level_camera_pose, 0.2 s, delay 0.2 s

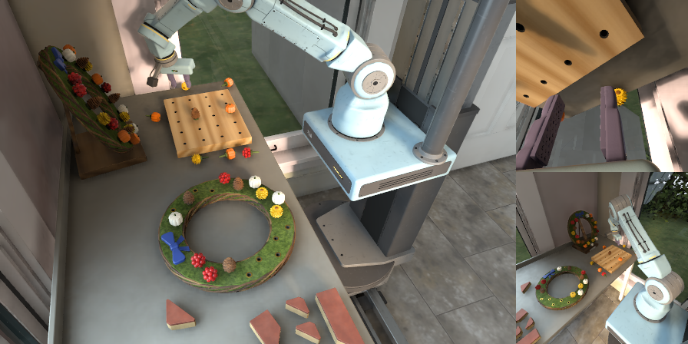R -264 640 1082, 11 97 20, -98 7 19, 38. Base. Camera 724, 0 69 72, 100 0 0
R434660520511597520402507519038 B500500500

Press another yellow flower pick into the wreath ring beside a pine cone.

R431666539511590542403500525038
